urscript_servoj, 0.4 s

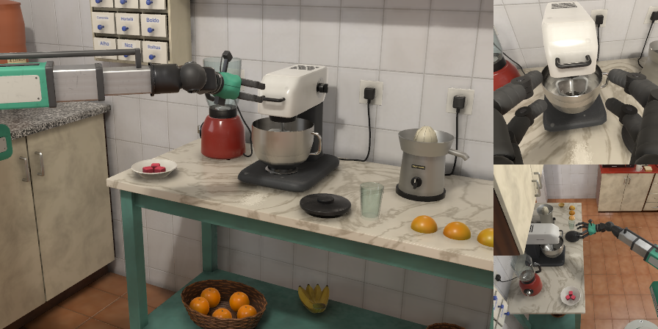R joints -44 90 95 64 -42 20, 558 696 332, 12 95 -30, 99 -13 0, 69, tips 19 -42 146, 18 43 147, -18 43 146, -18 -43 146. Torso joints 875. Camera 1345 -744 658, -46 83 -31, 88 48 0
servoj([-0.7698, 0.090, 0.095, 1.1086, -0.7266, 0.3558])
rq_move(115)
set_thumb([0.019, -0.042, 0.146])
set_index([0.018, 0.043, 0.147])
set_middle([-0.018, 0.043, 0.146])
set_ring([-0.018, -0.043, 0.146])
set_torso([0.875])

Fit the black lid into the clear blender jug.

servoj([-0.6884, 0.132, 0.137, 1.1672, -0.7548, 0.3050])
rq_move(114)
set_thumb([0.019, -0.043, 0.146])
